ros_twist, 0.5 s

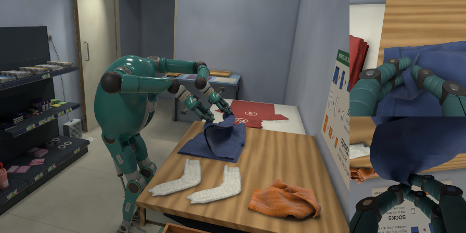R 555 -343 1031, 80 -4 -60, 9 100 5, 0, tips 0 -3 145, 12 8 147, -12 -1 146. L 609 -6 968, 75 -3 -66, -8 -100 -5, 0, tips 0 11 146, 12 -3 147, -12 -6 145. Base. Camera 739 -1594 1476, -26 91 -33, 96 28 3

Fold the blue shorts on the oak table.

right_twist: {linear: {x: -0.077, y: 0.009, z: -0.054}, angular: {x: -0.07, y: -0.62, z: 0.08}}
right_gripper: {position: 0.000}
right_thumb: {thumb_x: 0.000, thumb_y: 0.000, thumb_z: 0.000}
right_index: {index_x: 0.000, index_y: 0.000, index_z: 0.000}
right_middle: {middle_x: 0.000, middle_y: 0.000, middle_z: 0.000}
left_twist: {linear: {x: -0.028, y: -0.005, z: -0.024}, angular: {x: -0.05, y: -0.51, z: 0.07}}
left_gripper: {position: 0.000}
left_thumb: {thumb_x: 0.000, thumb_y: 0.000, thumb_z: 0.000}
left_index: {index_x: 0.000, index_y: 0.000, index_z: 0.000}
left_middle: {middle_x: 0.000, middle_y: 0.000, middle_z: 0.000}
cmd_vel: {linear: {x: 0.000, y: 0.000}, angular: {z: 0.000}}
